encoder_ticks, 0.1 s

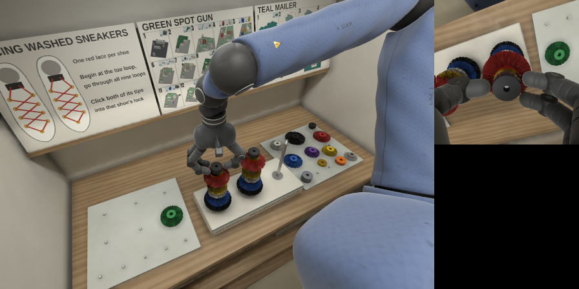R joints 146 34 -109 129 -71 44 125, 509 -104 1043, -1 0 -100, 51 86 -1, 39, tips 0 -33 159, 15 29 160, -15 28 160. Torso joints 447. Base. Camera 152 131 1542, 61 -41 -68, -57 -82 -2
3704,2433,807,3511,1235,2551,3465,39,0,-33,159,15,29,160,-15,28,160,447,0,0,2048

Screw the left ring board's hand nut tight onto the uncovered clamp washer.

3714,2429,796,3512,1245,2553,3200,39,0,-32,159,15,30,160,-15,29,160,447,0,0,2048
